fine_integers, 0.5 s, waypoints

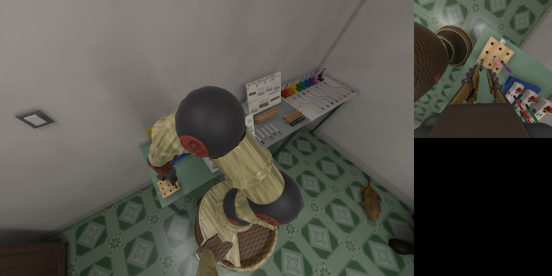R 357 167 180, 1 0 -100, 88 48 1, 20. Camera 32 152 969, 47 -33 -82, -58 -82 0
35663,16739,17987,15952,26930,41,1968

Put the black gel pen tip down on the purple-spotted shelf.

34701,17072,17665,15755,27143,62,1968
